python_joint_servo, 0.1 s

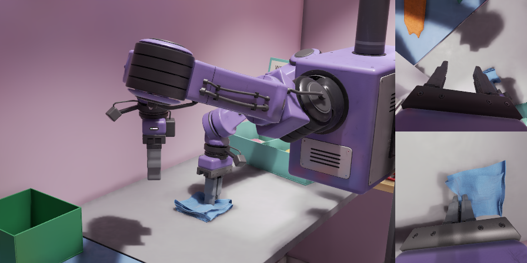R joints 86 17 70 96 -74 -75 100, 434 20 15, 0 10 -99, -2 99 10, 10. L joints 144 67 35 127 -50 -91 -59, 400 278 182, 0 0 -100, 71 -70 0, 61. Torso joints 757. Base. Camera -424 1126 625, 61 -74 -29, -77 -64 2
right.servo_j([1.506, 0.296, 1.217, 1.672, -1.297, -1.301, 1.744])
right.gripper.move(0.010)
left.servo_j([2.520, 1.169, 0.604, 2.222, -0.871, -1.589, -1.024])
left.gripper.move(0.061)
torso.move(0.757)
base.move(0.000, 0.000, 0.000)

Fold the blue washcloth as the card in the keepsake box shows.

right.servo_j([1.501, 0.290, 1.214, 1.665, -1.299, -1.296, 1.742])
right.gripper.move(0.005)
left.servo_j([2.518, 1.168, 0.605, 2.219, -0.870, -1.589, -1.026])
